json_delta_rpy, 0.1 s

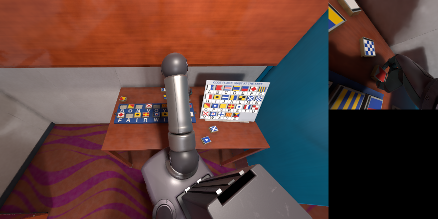R 481 -378 22, -19 -28 -94, 83 -55 0, 23, tips 15 20 124, 16 72 125, 7 43 71, -10 41 63, -21 39 57. Base. Camera 7 117 747, 52 -29 -81, -48 -88 0

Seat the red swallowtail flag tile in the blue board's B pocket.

{"arm": {"grip": 0.08}}
